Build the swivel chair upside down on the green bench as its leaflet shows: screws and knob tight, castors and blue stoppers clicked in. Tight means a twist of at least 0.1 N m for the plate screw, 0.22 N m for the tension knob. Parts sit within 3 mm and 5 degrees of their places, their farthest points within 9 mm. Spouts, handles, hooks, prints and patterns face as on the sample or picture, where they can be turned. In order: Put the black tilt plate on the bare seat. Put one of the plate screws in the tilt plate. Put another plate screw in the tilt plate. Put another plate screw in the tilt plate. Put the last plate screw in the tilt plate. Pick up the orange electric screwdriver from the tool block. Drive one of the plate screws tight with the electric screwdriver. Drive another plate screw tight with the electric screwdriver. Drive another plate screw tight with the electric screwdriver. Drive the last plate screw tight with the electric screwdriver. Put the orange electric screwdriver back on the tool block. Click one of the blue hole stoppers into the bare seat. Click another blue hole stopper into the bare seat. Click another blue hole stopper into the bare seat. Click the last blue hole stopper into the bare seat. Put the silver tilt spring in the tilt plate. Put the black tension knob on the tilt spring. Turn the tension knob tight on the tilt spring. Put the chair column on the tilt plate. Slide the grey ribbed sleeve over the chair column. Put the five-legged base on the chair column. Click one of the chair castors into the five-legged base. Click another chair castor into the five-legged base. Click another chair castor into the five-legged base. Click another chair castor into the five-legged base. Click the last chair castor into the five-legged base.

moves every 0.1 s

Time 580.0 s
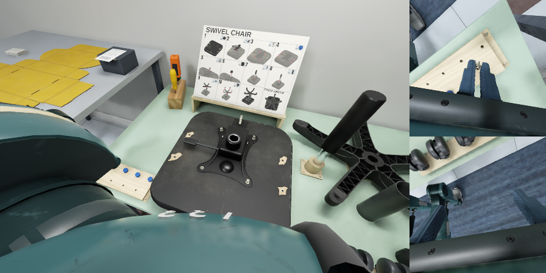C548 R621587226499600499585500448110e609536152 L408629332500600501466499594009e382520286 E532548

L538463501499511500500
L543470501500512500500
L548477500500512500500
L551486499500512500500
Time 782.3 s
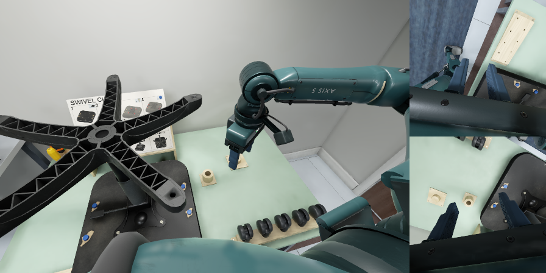C544 R525595324499600500436499424066e601539316 L374610225499600500462500592030e391514164 E478544

R518551492500514500500
R515551490500513500500
R512551488500513500500
R510551486500513500500e502514496
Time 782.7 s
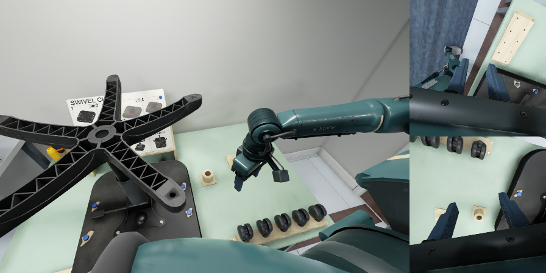C544 R532617319499600499421499438066e606546312 L374610225499600500462500592030e391514164 E478544

R508551486501513500500e499514499
R507551485501513500500e495517501
R507552484500513500500
R507551484500513500500
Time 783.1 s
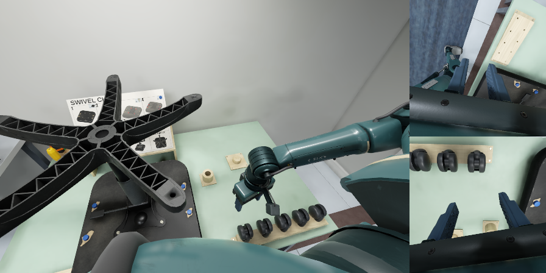C544 R535640312499600500411499455066e604554312 L374610225499600500462500592030e391514165 E478544

R507551484500513500500
R506551485500512500500
R505549486500511500500
R504543490500508500500e489521501
